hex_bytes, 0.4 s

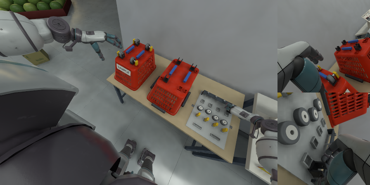R 797 759 256, 48 73 48, -71 0 70, 50, tips 21 23 153, 30 93 155, 6 94 154. L -179 392 517, 40 91 14, -85 42 -32, 119, tips 21 14 152, 30 -130 154, 6 -130 154. Base. Camera 809, 0 87 49, 100 0 0

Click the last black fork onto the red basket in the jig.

8648038627F47FE804950800800800800800800800800800800800800800800800000800800800800800800800800800800800800
